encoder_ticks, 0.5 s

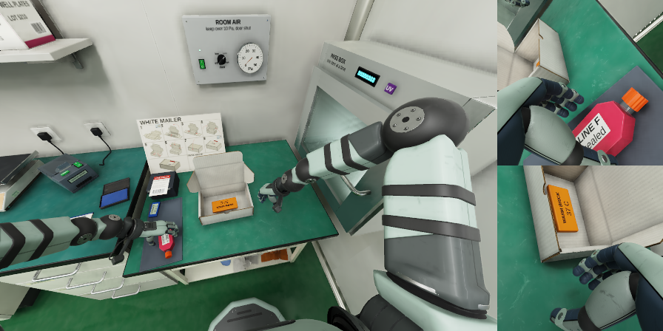R joints 131 21 18 116 8 3 -47, 469 -150 913, -13 -11 -99, 78 60 -17, 44, tips 13 11 104, 17 68 105, 3 68 105, -11 69 102. L joints 118 50 13 103 -2 -22 -111, 429 264 837, 0 0 -100, -28 96 0, 69, tips 13 1 104, 18 -80 105, 3 -81 105, -11 -81 102. Torso joints 757. Base. Camera 134 -13 1492, 69 -12 -72, -17 -99 0
3535,2283,2256,3367,2140,2086,1515,44,13,11,104,17,68,105,3,68,105,-11,69,102,3388,2611,2191,3225,2027,1795,790,69,13,1,104,18,-80,105,3,-81,105,-11,-81,102,757,0,0,2048

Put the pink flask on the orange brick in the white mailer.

3535,2283,2256,3368,2140,2086,1515,44,13,11,105,17,68,105,3,68,105,-11,69,102,3325,2600,2207,3190,1997,1804,783,51,13,-8,104,18,-70,105,3,-72,105,-11,-73,102,757,0,0,2048
